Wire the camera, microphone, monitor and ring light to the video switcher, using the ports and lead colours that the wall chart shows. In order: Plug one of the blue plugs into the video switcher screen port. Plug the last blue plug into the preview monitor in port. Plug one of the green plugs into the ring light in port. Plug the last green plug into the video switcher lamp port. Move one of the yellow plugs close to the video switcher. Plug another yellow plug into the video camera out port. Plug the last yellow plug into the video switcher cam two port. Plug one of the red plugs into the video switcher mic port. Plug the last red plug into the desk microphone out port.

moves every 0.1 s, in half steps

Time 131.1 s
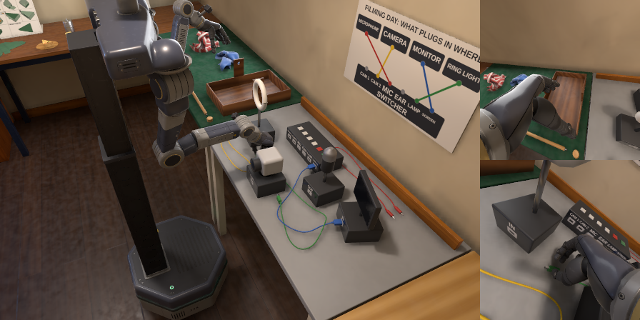C542 R518745537491599512583500556019t515530624i524564626m506564625r490540566l478539559e434695476 L475665627537591479449500414096t515512623i521394624m504394625r487393622l472396602e423689591

R499498498e467478574
Re473474576
Re477468576
Re482462577
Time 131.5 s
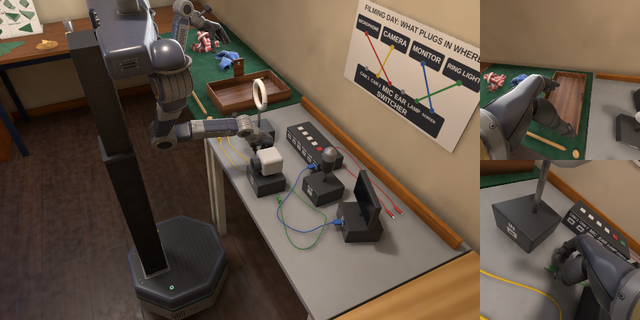C542 R518745537492599512583500556019t515530624i524564626m506564625r490540566l478539559e428689492 L475665627537591479449500414096t515512623i521394624m504394625r487393622l472396602e423689591

Re488460576
Re496456575
Re500456569
Re503470544
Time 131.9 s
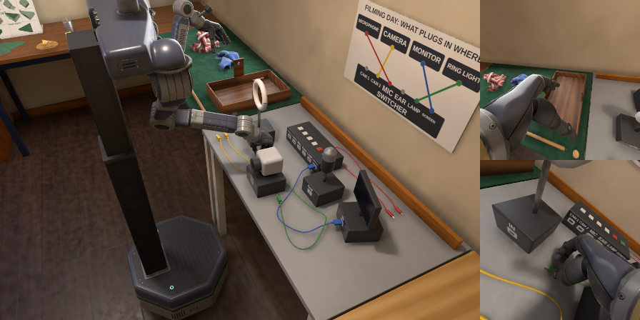C542 R518745537492599512583500555019t515530624i524564626m506564625r490540566l478539559e427680508 L475665627537591479449500414096t515512623i521394624m504394625r487393622l472396602e423689590

hold
hold
R499486498
R497470499
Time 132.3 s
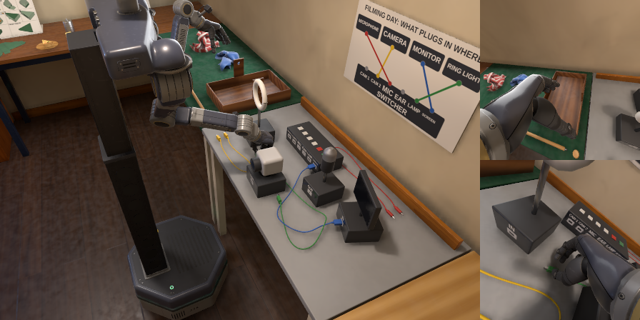C542 R518743537492599512583500555019t515530624i524564626m506564625r490540566l478539559e427679511 L475665627537591479449500414096t515512623i521394624m504394625r487393622l472396602e423689590

R497458499
R499454498
R499458498
R499466498
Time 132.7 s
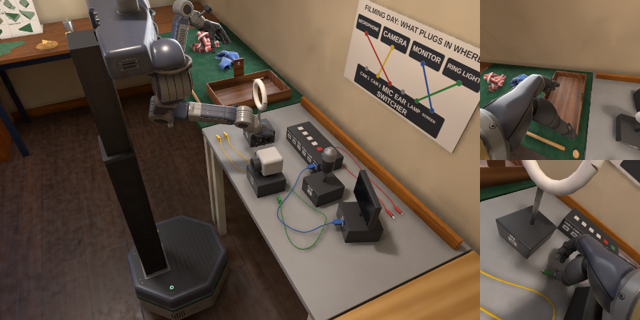C542 R518734537492599512583500555019t515530624i524564626m506564625r490540566l478539559e425676513 L475665627537591479449500414096t515512623i521394624m504394625r487393622l472396602e423689590

R499480498
hold
hold
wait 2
R498502496
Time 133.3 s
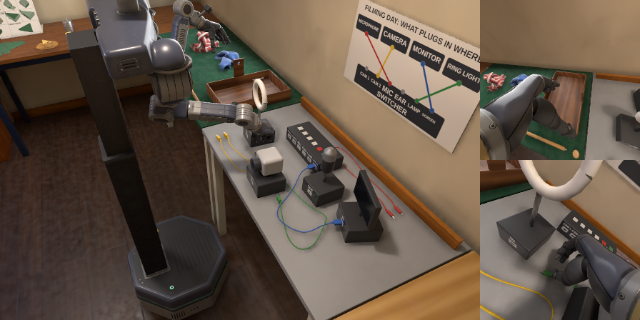C542 R518733537492599512583500555019t515530624i524564626m506564625r490540566l478539559e425676513 L475665627537591479449500414096t515512623i521394624m504394625r487393622l472396602e423689590

R497504497500498500500
R495504498e500514483
R495506498500498500500e499524470
R495508498e500528463
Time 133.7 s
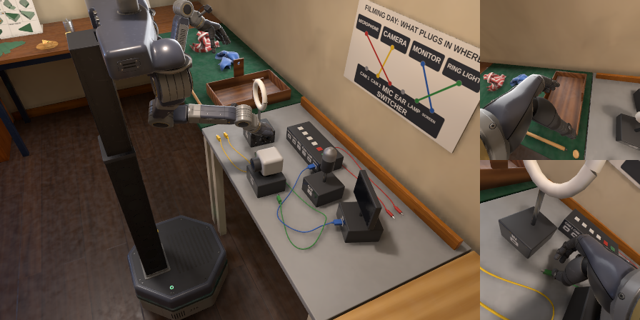C542 R517734537491599512582500557019t515530624i524564626m506564625r490540566l478539559e425679510 L475665627537591479449500414096t515512623i521394624m504394625r487393622l472396602e423689591

R495510498502496499500e502532456
R492512497502494499500e506536446
R490512497501494502500e509538438
R491512499501494502500e515538431
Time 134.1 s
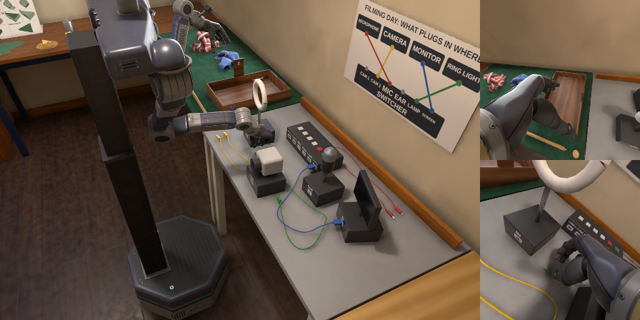C542 R516737537491599512580501560019t515530624i524564626m506564625r490540566l478539559e426686498 L475665627537591479449500414096t515512623i521394624m504394625r487393622l472396602e423689591

R491514499501494502500e523538424
R492514497502494504500e530536421
R492512497500492504500e540532417
R493510499500492504500e550528415
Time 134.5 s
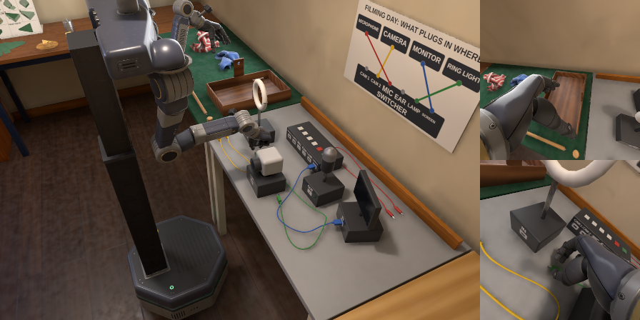C542 R514740537487599511577503564019t515530624i524564626m506564625r490540566l478539559e432694481 L475665627537591479449500414096t515512623i521394624m504394625r487393622l472396602e423689591

R495510498498492505500e558522416
R497508497498492505500e568516418
R497506497498492505500e576508421
R499504498496494506500e585498428
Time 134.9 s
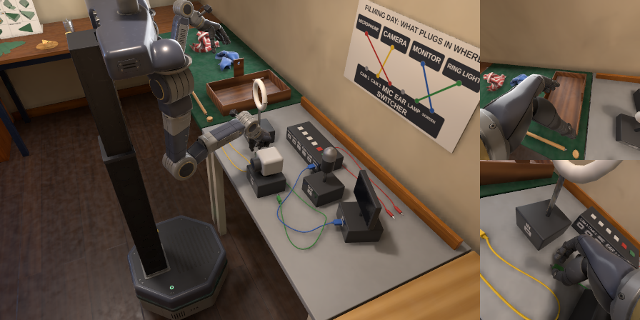C542 R513742537483598508572507568019t515530624i524564626m506564625r490540566l478539559e446697463 L475665627537591479449500414096t515512623i521394624m504394625r487393622l472396602e423689591

R505500496493494505500e591490437
R506496500493494505500e595484448
R509494501493496505500e595476457
R512490502493498503500e594470466
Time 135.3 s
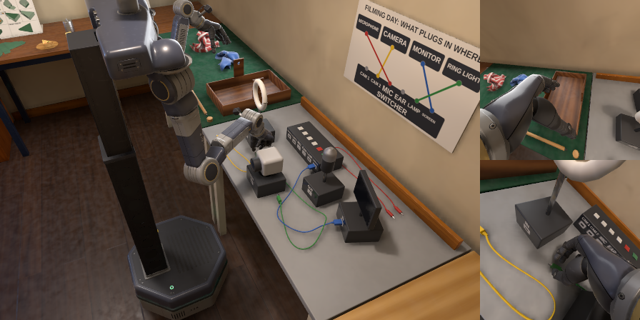C542 R515741537479598501570514570019t515530624i524564626m506564625r490540566l478539559e466694451 L475665627537591479449500414096t515512623i521394624m504394625r487393622l472396602e423689591

R512488504492498501500e592464476
R515486505494500500500e586462484
R516484507494500500500e579460494
R516482507494500500500e574458500
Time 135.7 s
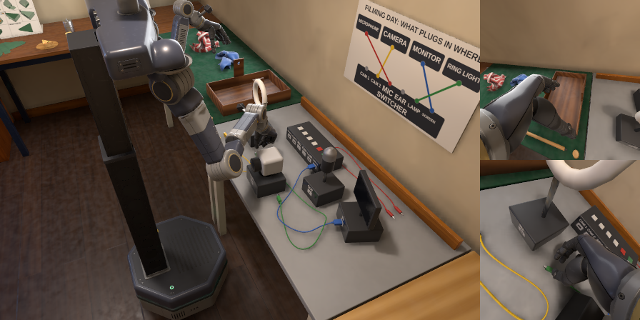C542 R518738538479598495569518570019t515530624i524564626m506564625r490540566l478539559e485686447 L475665627537591479449500414096t515512623i521394624m504394625r487393622l472396602e423689591

R515480509496502500500e564458504
R515480509496502500500e555460508
R512482508495502498500e548464511
R509484507e539470510
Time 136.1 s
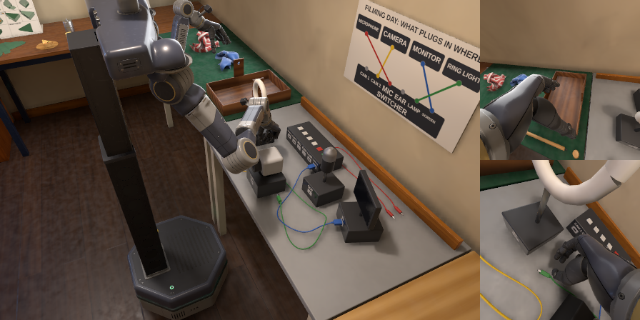C542 R522734540480598492571520568019t515530624i524564626m506564625r490540566l478539559e498677448 L475665627537591479449500414096t515512623i521394624m504394625r487393622l472396602e423689590

R507486506499502498500e530476509
R508488503499502498500e523480508
R503492503e516486507
Re507494506
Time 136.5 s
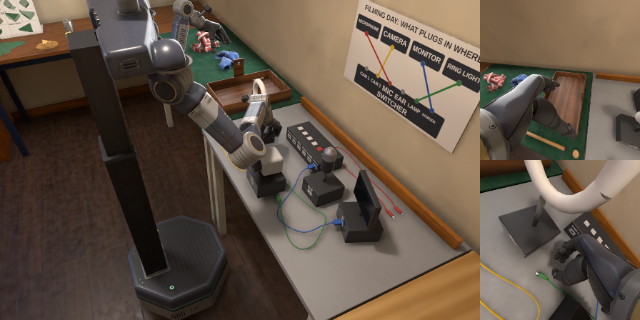C542 R523733541480598492571520567019t515530624i524564626m506564625r490540566l478539559e503673450 L475665627537591479449500414096t515512623i521394624m504394625r487393622l472396602e423689590

hold
R499498498
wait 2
R499514498
R499530498
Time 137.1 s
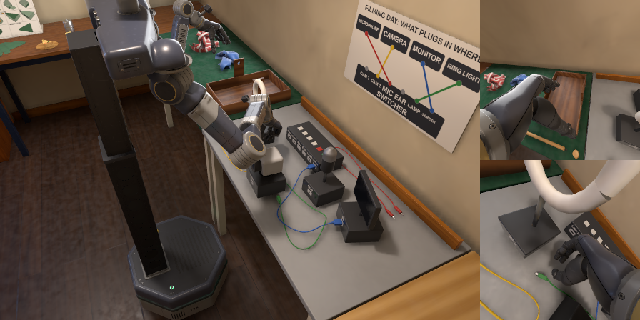C542 R523734541480598492571520567019t515530624i524564626m506564625r490540566l478539559e502673450 L475665627537591479449500414096t515512623i521394624m504394625r487393622l472396602e423689590

R497542499
R497546499497500499500
R499542498
R499534498
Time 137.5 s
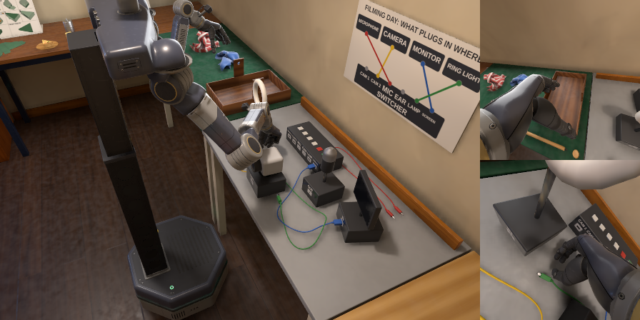C542 R524743541480598490571521567019t515530624i524564626m506564625r490540566l478539559e500676452 L475665627537591479449500414096t515512623i521394624m504394625r487393622l472396602e423689590

R498522496
R497512497
R497510499502502499500
R497512497
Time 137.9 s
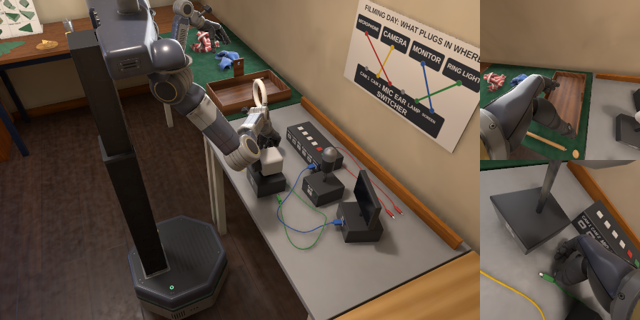C542 R523747541480598491572521567019t515530624i524564626m506564625r490540566l478539559e499677452 L475665627537591479449500414096t515512623i521394624m504394625r487393622l472396602e423689590

R496508495e501498497
R496502495
R496498495498500501500
R496500495
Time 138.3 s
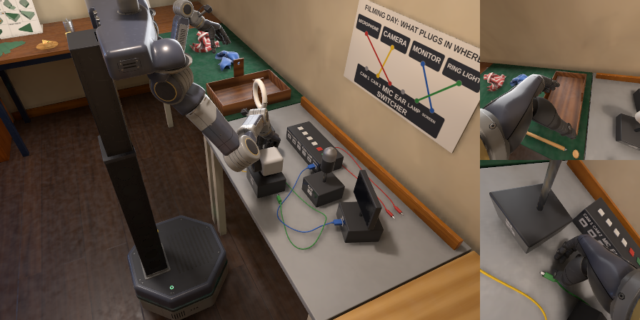C542 R523748540480598491572521566019t515530624i524564626m506564625r490540566l478539559e499677452 L475665627537591479449500414096t515512623i521394624m504394625r487393622l472396602e423689590

R494500496499498503500
hold
R496498495
R496498495
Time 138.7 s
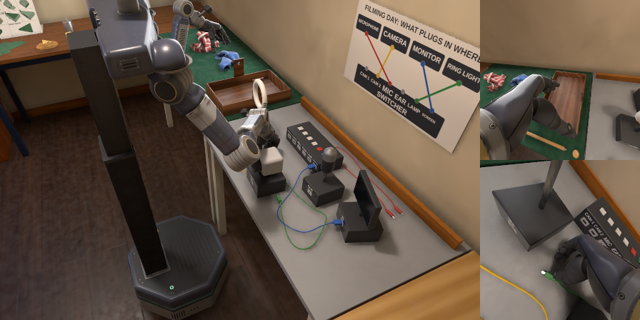C542 R522749540479597490571522567019t515530624i524564626m506564625r490540566l478539559e499677451 L475665627537591479449500414096t515512623i521394624m504394625r487393622l472396602e423689590

R496498495498500501500
R496498495
R494498496
R493500494
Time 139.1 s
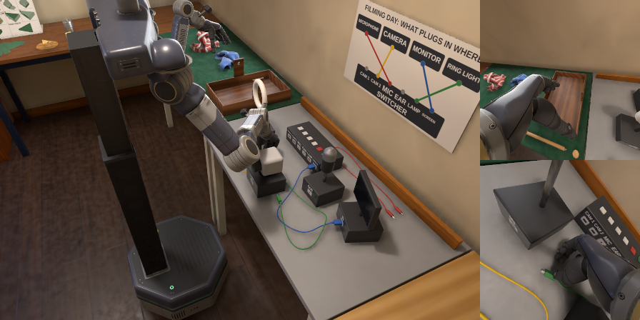C542 R521748539479597489571523567019t515530624i524564626m506564625r490540566l478539559e498677451 L475665627537591479449500414096t515512623i521394624m504394625r487393622l472396602e423689590

R493500494499500503500
R493500494
R493500494
R493502492
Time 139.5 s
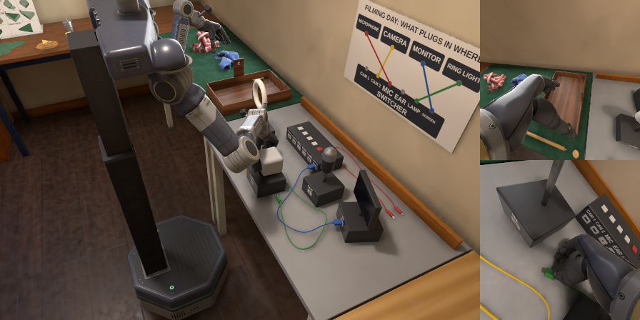C542 R520749538478597489571524566019t515530624i524564626m506564625r490540566l478539559e498677450 L475665627537591479449500414096t515512623i521394624m504394625r487393622l472396602e423689590

R492502490
R490502491501500497500
R490502491
R491502493
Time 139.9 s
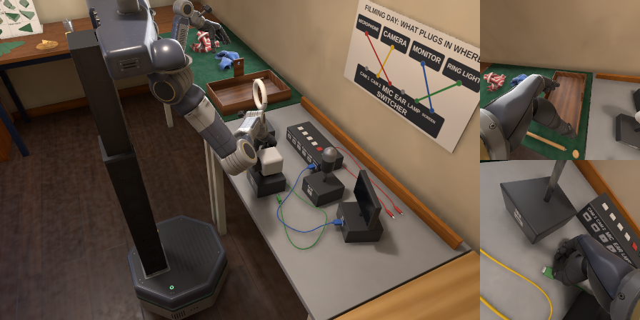C542 R518749536479597489571523567019t515530624i524564626m506564625r490540566l478539559e496678448 L475665627537591479449500414096t515512623i521394624m504394625r487393622l472396602e423689590

R494500496502500499500
R497500497
hold
hold
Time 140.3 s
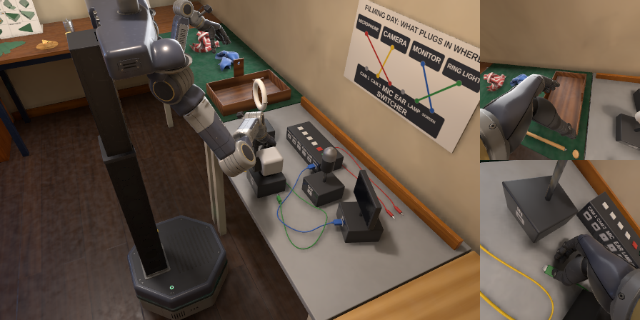C542 R518750536479597490571522567019t515530624i524564626m506564625r490540566l478539559e495679447 L475665627537591479449500414096t515512623i521394624m504394625r487393622l472396602e423689590

R493496492506502493500t500498500i500501500m500501500
R488494486513502488500t500496500i500504500m500504500
R484494481518502486500
R484494481521502483500t500497500i500504500m500503500
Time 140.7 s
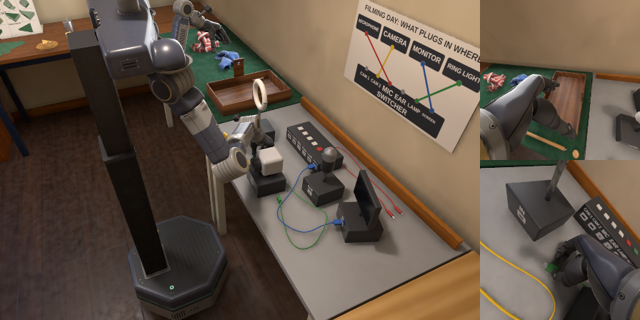C542 R516749534486599498573512567026t515527624i524567626m506567625r490540566l478539559e488681441 L475665627537591479449500414096t515512623i521394624m504394625r487393622l472396602e423689590

R485502485517502484500i500502500m500502500
R487510490513502490500
R491516495507500495500
R497518497
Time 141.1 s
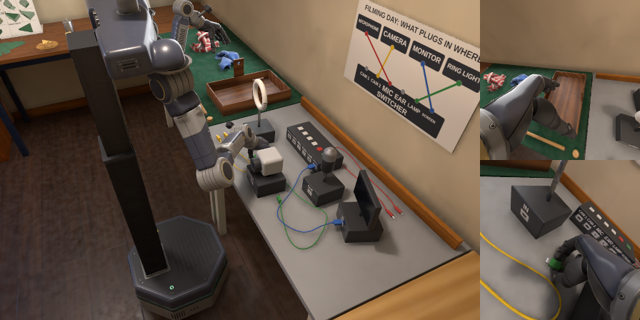C542 R514751532495599509574498567029t514525624i524569626m506569625r490540566l478539559e479684435 L475665627537591479449500414096t515512623i521394624m504394625r487393622l472396602e423689590

R499512498
hold
Rt501505501i500494500m500496501
hold
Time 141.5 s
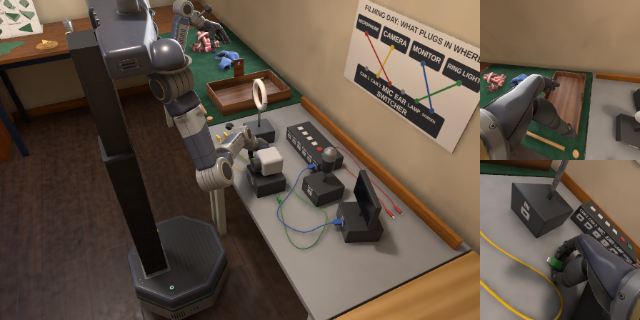C542 R514751532495599509574498567026t514526625i524566626m506567625r490540566l478539559e479684435 L475665627537591479449500414096t515512623i521394624m504394625r487393622l472396602e423689590

Rt501505500i500494500m500495500
Rt501508499i500494500m500495500
Rt501508499i500494500m500495500
Ri500494499m500495500
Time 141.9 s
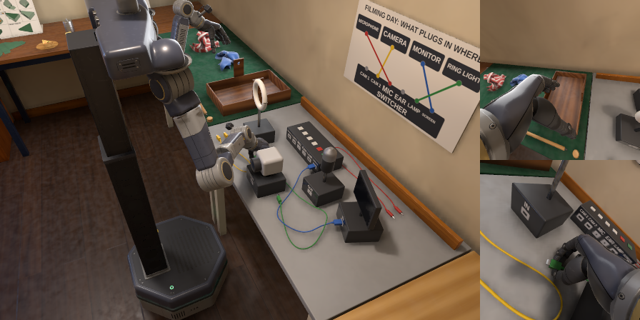C542 R514751532495600508574498567017t515529625i524560626m506562625r490540566l478539559e479684435 L475665627537591479449500414096t515512623i521394624m504394625r487393622l472396602e423689590

Rt501509497i499495498m500497498
Rt503525490i498489495m499491495r500500498l501500498
Rt505539482i496482492m499484492r500500497
Rt505541479i496480491m499483491l501500497
